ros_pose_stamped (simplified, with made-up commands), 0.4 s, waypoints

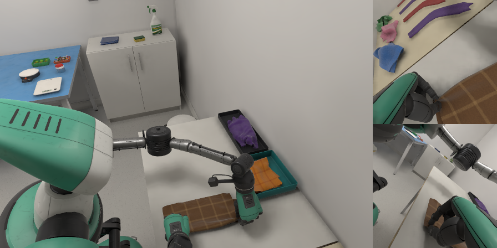R 383 -75 23, 1 26 -97, 5 96 26, 0, tips 16 40 123, 21 53 124, 6 45 64, -10 42 57, -22 41 52. L 620 -82 19, -1 25 -97, -3 97 25, 0, tips 16 -41 123, 16 -56 125, 7 -45 64, -10 -42 57, -22 -41 51. Base. Camera 374 -477 802, 16 76 -63, 97 -24 -5
right_pose: {position: {x: 0.3831, y: -0.0750, z: 0.0229}, orientation: {x: 0.024, y: 0.991, z: 0.130, w: 0.003}}
right_gripper: {position: 0.0000}
right_thumb: {thumb_x: 0.0164, thumb_y: 0.0404, thumb_z: 0.1232}
right_index: {index_x: 0.0212, index_y: 0.0533, index_z: 0.1244}
right_middle: {middle_x: 0.0063, middle_y: 0.0447, middle_z: 0.0639}
right_ring: {ring_x: -0.0099, ring_y: 0.0424, ring_z: 0.0568}
right_little: {little_x: -0.0220, little_y: 0.0412, little_z: 0.0517}
left_pose: {position: {x: 0.6197, y: -0.0823, z: 0.0187}, orientation: {x: 0.016, y: -0.992, z: -0.128, w: 0.003}}
left_gripper: {position: 0.0000}
left_thumb: {thumb_x: 0.0159, thumb_y: -0.0412, thumb_z: 0.1228}
left_index: {index_x: 0.0160, index_y: -0.0559, index_z: 0.1248}
left_middle: {middle_x: 0.0066, middle_y: -0.0447, middle_z: 0.0638}
left_ring: {ring_x: -0.0098, ring_y: -0.0423, ring_z: 0.0570}
left_little: {little_x: -0.0218, little_y: -0.0409, little_z: 0.0513}
base: {forward: 0.0000, left: 0.0000, turn_left: 0.000}

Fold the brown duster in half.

right_pose: {position: {x: 0.3833, y: -0.0799, z: 0.0241}, orientation: {x: 0.024, y: 0.991, z: 0.130, w: 0.003}}
right_gripper: {position: 0.0144}
right_thumb: {thumb_x: 0.0150, thumb_y: 0.0259, thumb_z: 0.1243}
right_index: {index_x: 0.0138, index_y: 0.0681, index_z: 0.1255}
right_middle: {middle_x: 0.0063, middle_y: 0.0446, middle_z: 0.0719}
right_ring: {ring_x: -0.0099, ring_y: 0.0410, ring_z: 0.0634}
right_little: {little_x: -0.0211, little_y: 0.0387, little_z: 0.0588}
left_pose: {position: {x: 0.6194, y: -0.0869, z: 0.0193}, orientation: {x: 0.016, y: -0.992, z: -0.129, w: 0.003}}
left_gripper: {position: 0.0140}
left_thumb: {thumb_x: 0.0147, thumb_y: -0.0256, thumb_z: 0.1249}
left_index: {index_x: 0.0150, index_y: -0.0678, index_z: 0.1257}
left_middle: {middle_x: 0.0066, middle_y: -0.0432, middle_z: 0.0720}
left_ring: {ring_x: -0.0098, ring_y: -0.0399, ring_z: 0.0641}
left_little: {little_x: -0.0212, little_y: -0.0394, little_z: 0.0574}
base: {forward: 0.0001, left: -0.0002, turn_left: 0.000}
